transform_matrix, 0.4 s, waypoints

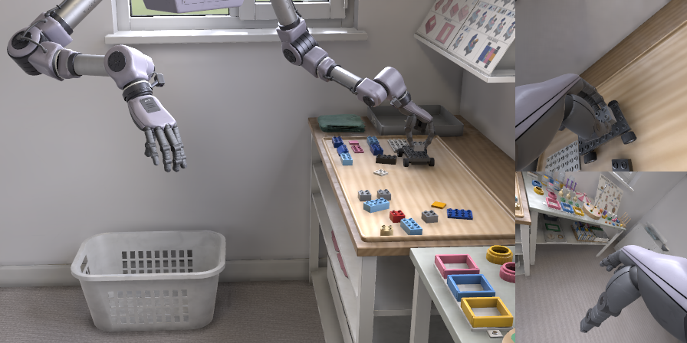R 397 -406 254, 0 0 -100, 100 0 0, 96, tips 15 -12 123, 26 105 124, 5 106 125, -16 106 122, -40 102 103. L 396 551 79, 0 0 -100, -65 -76 1, 25, tips 14 -27 124, 22 -67 125, 5 -67 125, -12 -43 56, -28 -40 51. Base. Camera 1596 -1207 732, -70 63 -34, 67 74 -1
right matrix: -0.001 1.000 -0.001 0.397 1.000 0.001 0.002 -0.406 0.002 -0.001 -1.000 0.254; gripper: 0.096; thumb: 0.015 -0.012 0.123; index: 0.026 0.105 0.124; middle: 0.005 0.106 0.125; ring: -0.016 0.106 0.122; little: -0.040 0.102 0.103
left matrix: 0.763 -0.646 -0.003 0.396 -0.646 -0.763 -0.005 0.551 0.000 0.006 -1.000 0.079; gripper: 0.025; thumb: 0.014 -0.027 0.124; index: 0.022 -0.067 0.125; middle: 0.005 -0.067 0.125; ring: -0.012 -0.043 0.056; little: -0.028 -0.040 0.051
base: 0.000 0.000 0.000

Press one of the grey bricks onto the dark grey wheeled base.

right matrix: -0.001 1.000 0.000 0.397 1.000 0.001 0.000 -0.406 0.000 0.000 -1.000 0.254
left matrix: 0.759 -0.651 0.003 0.391 -0.651 -0.759 -0.005 0.560 0.005 0.002 -1.000 0.071; gripper: 0.011; thumb: 0.020 -0.066 0.106; index: 0.020 -0.047 0.118; middle: 0.005 -0.046 0.116; ring: -0.012 -0.042 0.056; little: -0.027 -0.040 0.051
